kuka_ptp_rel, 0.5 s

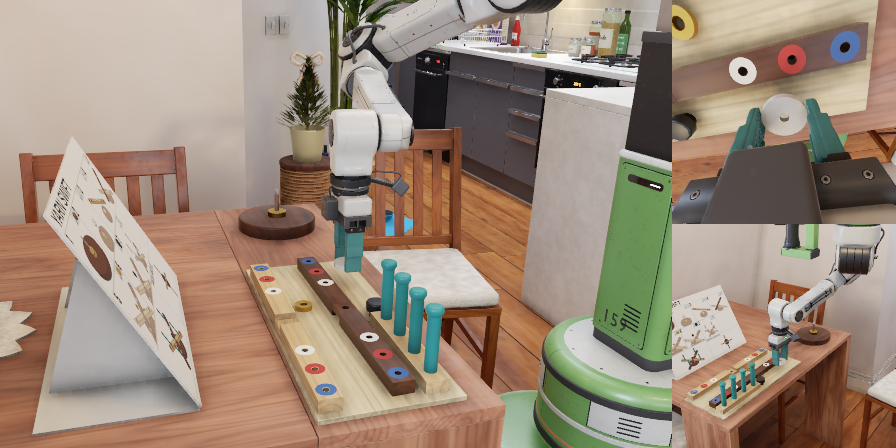R joints 69 71 -134 135 44 -76 83, 626 -21 54, 0 0 -100, -7 -100 0, 47. Torso joints 466. Base. Camera 1037 975 485, -34 -88 -32, -93 36 2

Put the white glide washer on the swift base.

PTP_REL {A1 12.26, A2 8.08, A3 5.03, A4 -0.53, A5 8.95, A6 4.53, A7 -3.79}
GRIP(38.5)
SET_torso({t1 -1.2})
